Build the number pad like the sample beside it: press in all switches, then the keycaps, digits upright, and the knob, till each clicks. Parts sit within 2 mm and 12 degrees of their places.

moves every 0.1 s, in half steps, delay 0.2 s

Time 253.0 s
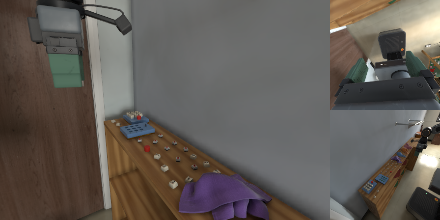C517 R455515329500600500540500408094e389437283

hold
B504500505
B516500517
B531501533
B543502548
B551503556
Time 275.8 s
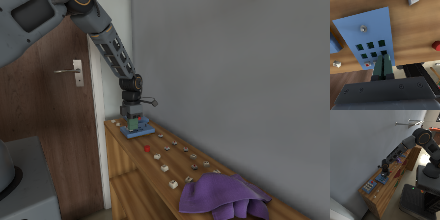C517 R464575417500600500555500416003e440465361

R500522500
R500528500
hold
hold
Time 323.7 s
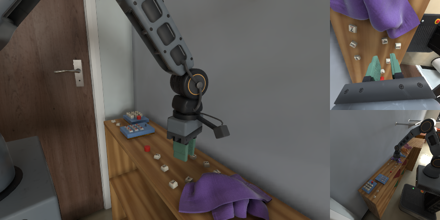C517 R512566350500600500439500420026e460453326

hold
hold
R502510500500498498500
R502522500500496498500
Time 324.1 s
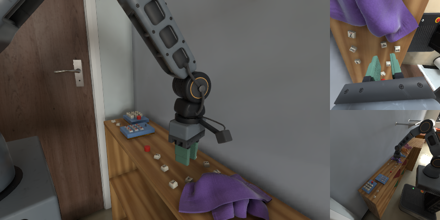C517 R513567349499600500438500422026e461454325

R500536500
R500546500
R500550500
R502548500
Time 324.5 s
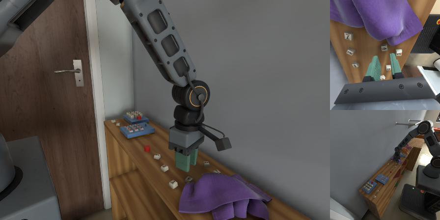C517 R513573349500600500439500421026e464457326

R500534500
R500520500
R500510500
R500506500
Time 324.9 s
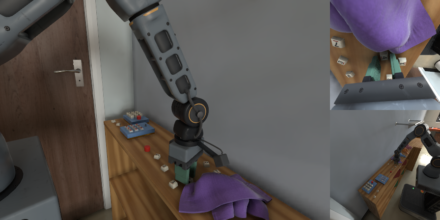C517 R513582349500600500439500421026e469462329

hold
hold
R500500500500500500474
hold
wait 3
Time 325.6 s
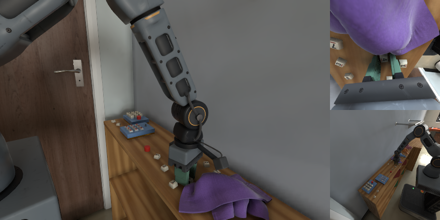C517 R513583349500600500439500421026e470463329

hold
hold
hold
R500486500
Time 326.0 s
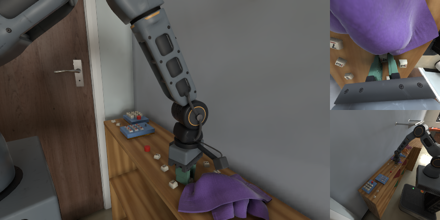C517 R513583349500600500439500421017e470463329

R500472502500498500500
R491462510500488500500
R482458525500474500500
R468458550500450500500
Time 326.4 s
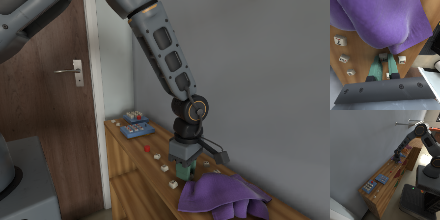C517 R513579350500600500440500420017e468461328

R455462572500428500500
R446470580498418501500
R446478582500416502500
R448484580502416500500
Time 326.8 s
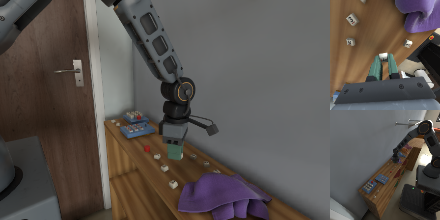C517 R505570362501600500480500402017e460456331

R446488580500416500500
R446490582500416500500
R448494582500416500500
R446496580500416500500
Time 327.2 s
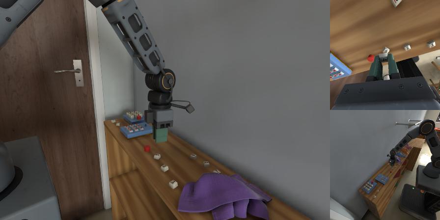C517 R493567380500600499544499410017e452454339

R446496580501418502500
R446498582501416502500
R448500580500416500500
R448504580500416500500
